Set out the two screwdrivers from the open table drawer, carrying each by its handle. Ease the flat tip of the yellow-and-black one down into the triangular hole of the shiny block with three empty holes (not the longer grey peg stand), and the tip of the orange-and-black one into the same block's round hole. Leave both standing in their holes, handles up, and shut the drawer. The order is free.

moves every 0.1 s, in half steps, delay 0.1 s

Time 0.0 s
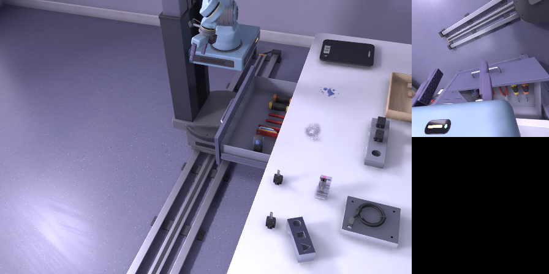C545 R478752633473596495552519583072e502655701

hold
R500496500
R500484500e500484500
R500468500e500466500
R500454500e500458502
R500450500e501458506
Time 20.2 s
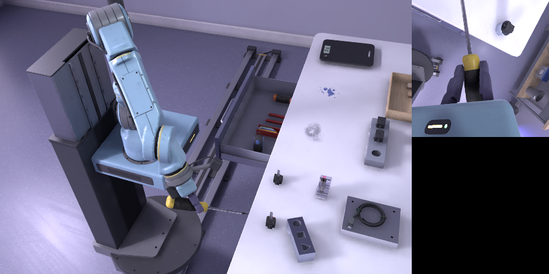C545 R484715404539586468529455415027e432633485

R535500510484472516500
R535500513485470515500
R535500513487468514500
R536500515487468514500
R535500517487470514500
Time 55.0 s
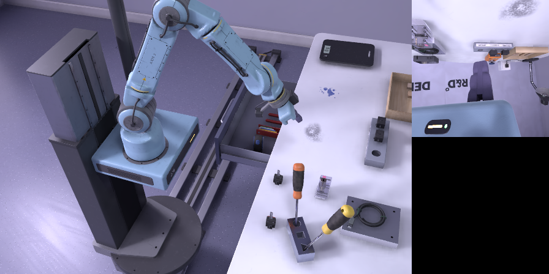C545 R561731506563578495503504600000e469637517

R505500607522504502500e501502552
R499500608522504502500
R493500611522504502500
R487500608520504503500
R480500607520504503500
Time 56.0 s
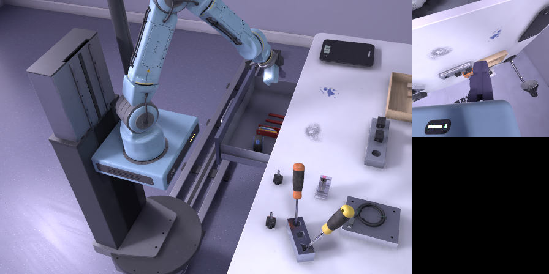C545 R552731565558579521513466593000e463637540

R440508590515506506500
R431518582512506505500
R429528569512506505500
R425540562511506503500e504502503
R426546553508508502500e509506509
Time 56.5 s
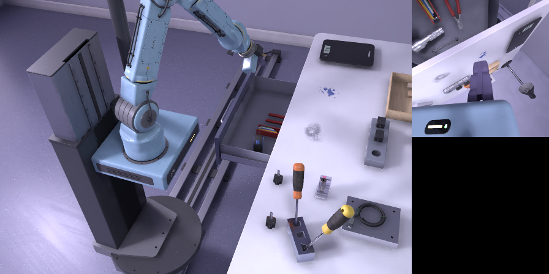C545 R534736588556578527520455587000e458637546

R422552553508506502500e513512520
R423554547507506501500e515516531
R425558546507506501500
R429564544505506502500
R437572540505506502500
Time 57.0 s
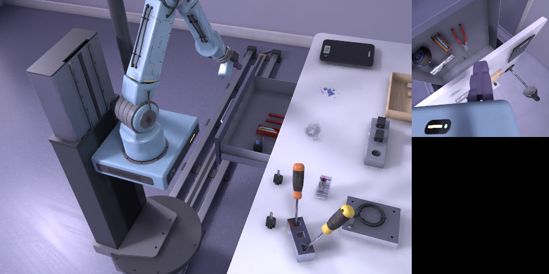C545 R513751602557577529526449582000e463642555

R443584534505506502500
R454592528
R463596520503502501500
R473600513
R481606506
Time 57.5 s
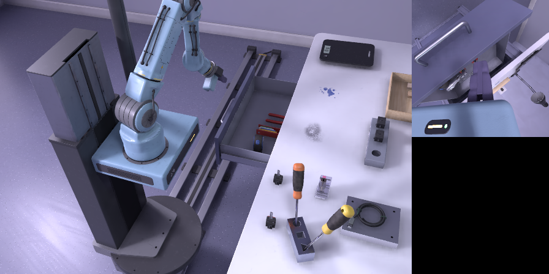C545 R500776610558576529530447579000e474661576

R485606506
R490602503
R502596499
R517572493
R531538485
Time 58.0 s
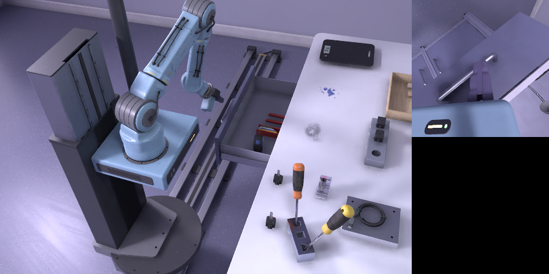C545 R498803610558576529530447579000e484686589

R532510487
R516502491
R503500498
hold
hold
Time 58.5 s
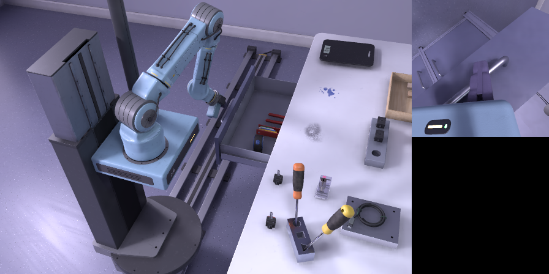C545 R503806608558576530530447579000e488687587

R511500496
R526500490
R546500484499500498500
R559498479498500497500
R572498473495502496500
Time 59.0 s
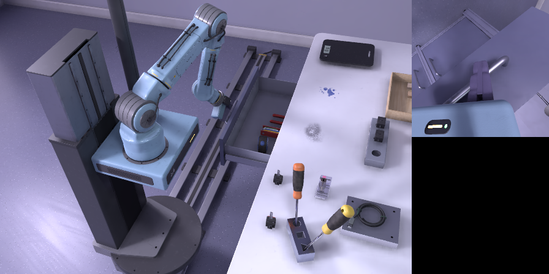C545 R512806605558576529529447580000e493687583

R579498470493502495500
R584498467493502495500
R584498467493500495500
R583498468493500492500
R584498467493502492500
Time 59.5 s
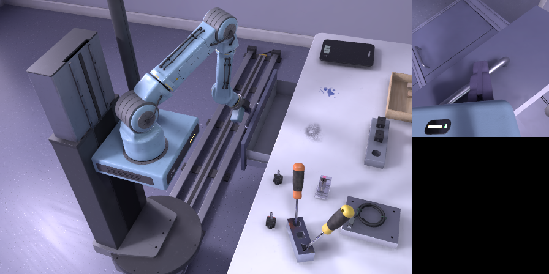C545 R533807597561575524527451583000e500688574

R583498468493502495500
R582498466493502495500
R580498467492500493500
R584498467492500493500
R583498468494502494500
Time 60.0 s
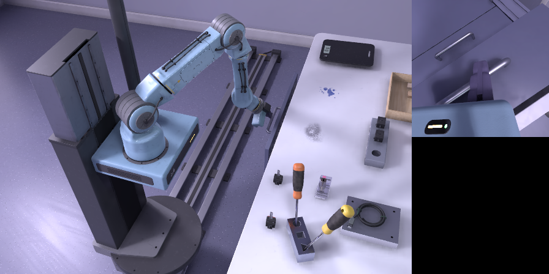C545 R556807588565574518525457587000e506691568

R579496470494502494500
R565496473494500494500
R553496480495500496500
R526498490
R509498495
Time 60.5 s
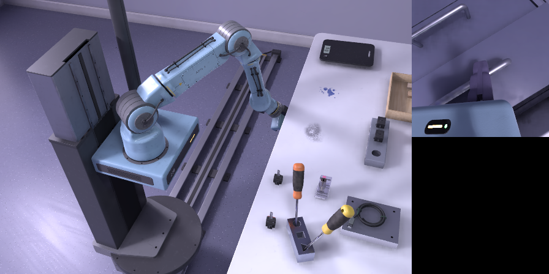C545 R571807582567572515524460588000e510694563

hold
R498500501499500498500
hold
hold
R502500499
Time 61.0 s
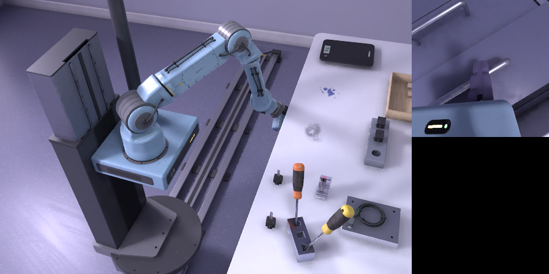C545 R571807582568572515523460589000e510694564

R503500498
R508500498
R511500496
R513500495
R513500495
R511498496
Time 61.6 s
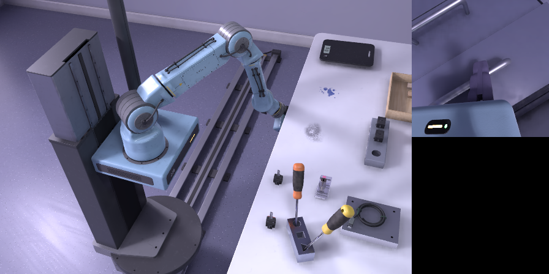C545 R573807582568572515523460589000e511694563

R511498496
R511498496
R510500497
R511500496
R515498494
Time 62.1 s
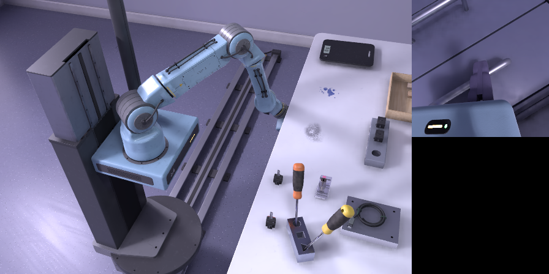C545 R575807581568572515523460589000e512695562

R500498500
hold
hold
hold
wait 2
R483498507
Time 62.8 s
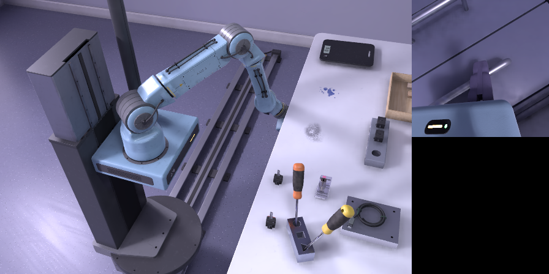C545 R575807581568572515523460589000e512695562

R460496515500502500517
R440490524
R431484527500500500540
R426478528500500500540
R430474526500500500540
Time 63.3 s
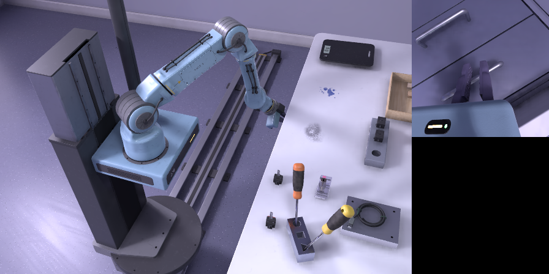C545 R564804585568572514524460588022e506690567

R441476521500500500536
R458482514
R478490510
hold
R500500500
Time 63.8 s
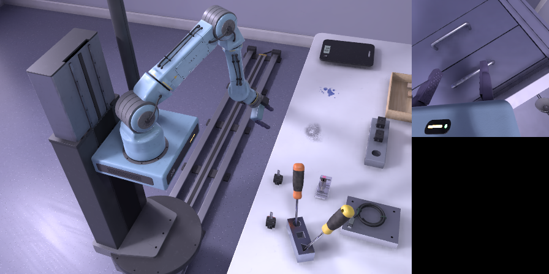C545 R550799591568572514524460588072e498684573

hold
hold
hold
hold
hold
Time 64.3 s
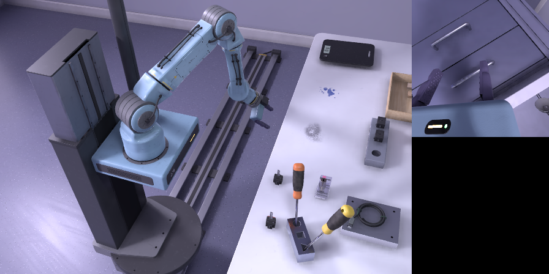C545 R550799591568572514524460588072e498683573

hold
hold
hold
hold
hold
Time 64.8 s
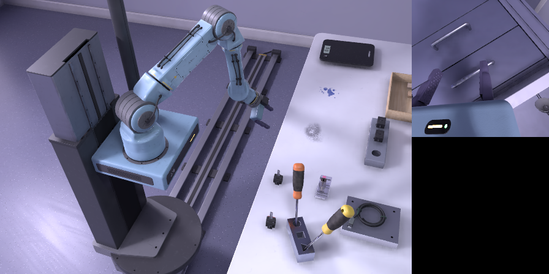C545 R550799591568572514524460588072e498683573

done
